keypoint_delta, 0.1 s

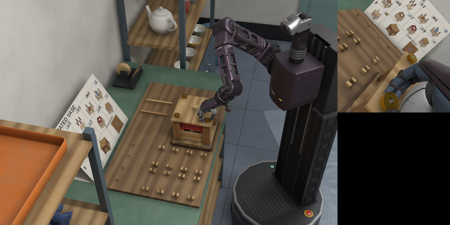R 117 1281 1373, 0 100 0, -98 0 18, 17, tips 7 25 104, 20 54 105, 6 55 105, -8 36 47, -18 35 43. Base. Camera 1468, -3 67 74, 100 4 0

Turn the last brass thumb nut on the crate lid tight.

R500499500486501503515501497t517526488i497488496m498486493r500500500l501499501 B500500500
